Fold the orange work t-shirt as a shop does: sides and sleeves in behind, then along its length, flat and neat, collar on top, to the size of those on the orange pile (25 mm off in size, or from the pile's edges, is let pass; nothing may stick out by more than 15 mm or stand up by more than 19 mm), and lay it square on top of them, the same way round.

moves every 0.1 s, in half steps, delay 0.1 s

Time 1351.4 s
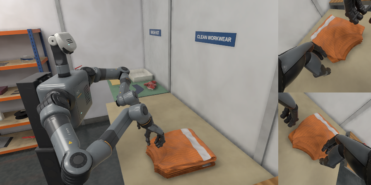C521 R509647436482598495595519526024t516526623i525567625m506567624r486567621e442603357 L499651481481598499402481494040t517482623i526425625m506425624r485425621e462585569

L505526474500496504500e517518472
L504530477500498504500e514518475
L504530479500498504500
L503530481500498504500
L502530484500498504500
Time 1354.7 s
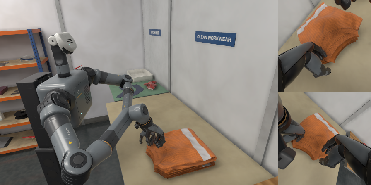C521 R509647436482598495595519526024t516526623i525567625m506567624r486567621e442603357 L501672471473596497404473489040t517482623i526425625m506425624r485425621e468598556

L500506500
L500506500
hold
L500500500
hold
Li500499500
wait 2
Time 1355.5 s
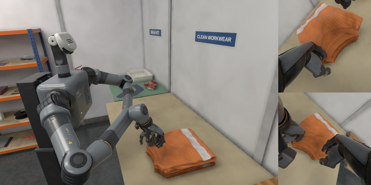C521 R509647436482598495595519526024t516526623i525567625m506567624r486567621e442603357 L501672471473596497404473489040t517482623i526425625m506425624r485425621e467598556

hold
L498502501i500499500
L498504501
L499504503i500499500
L497504503
L496504506
L497504508
L496504510
L496504510
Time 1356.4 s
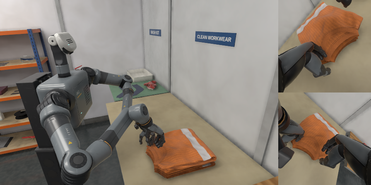C521 R509647435482598495595519526024t516526623i525567625m506567624r486567621e442603357 L500673471473596497404473489040t517482623i526425624m506425624r485425621e467598557

L496504510
L496504510
L496504510
L497504510i500499501
L497504510
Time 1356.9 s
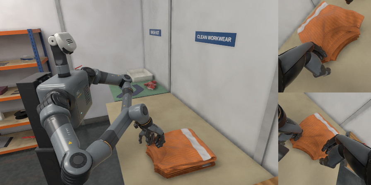C521 R509647435482598495595519526024t516526623i525567625m506567624r486567621e442603357 L499673473473596496404473489040t517482623i526425624m506425624r485425621e466598559

L497504508
hold
L498504505
hold
Li500499500
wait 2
L497496503
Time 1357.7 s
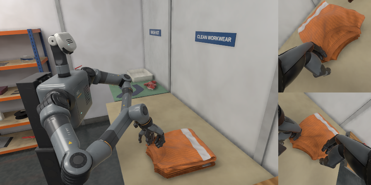C521 R509647435482598495595519526024t516526623i525567625m506567624r486567621e442603357 L499673474473596496404473489040t517482623i526425625m506425624r485425621e465597560

L498486505502500499500
L500476504
L500470504501502497500
L498466505500502496500i500501499
L499464507500502496500
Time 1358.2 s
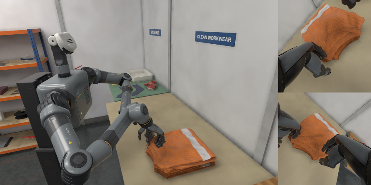C521 R509647436482598495595519527024t516526623i525567625m506567624r486567621e442603357 L499667476475597498404475490041t517482623i526424625m506425624r485425621e465596561

L498464512500502496500
L500464515500502496500e497474514
L498464516501504497500
L497464519501504497500
L496466521502502495500
